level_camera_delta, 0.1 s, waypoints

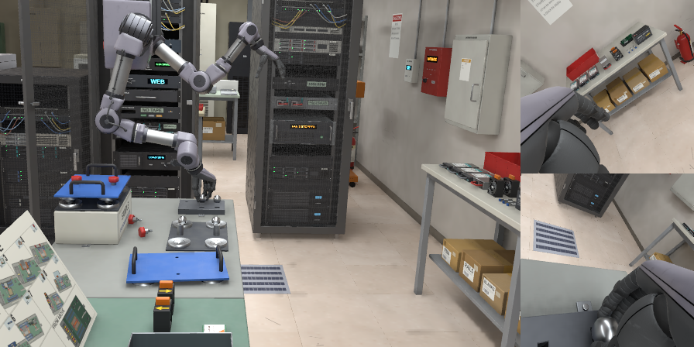R -210 629 2183, 0 100 0, 58 0 82, 23, tips 14 28 124, 22 66 125, 5 67 125, -11 40 63, -27 38 56. L 50 162 2585, 0 100 0, -99 0 -14, 96, tips 15 12 123, 26 -105 124, 5 -106 125, -16 -106 122, -40 -102 103. Base. Camera 668, 1 23 97, 100 -4 0

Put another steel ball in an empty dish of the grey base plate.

R501479496500500500485t505538483i498479493m500479491r500500498l500500499 L500500500 B500500500
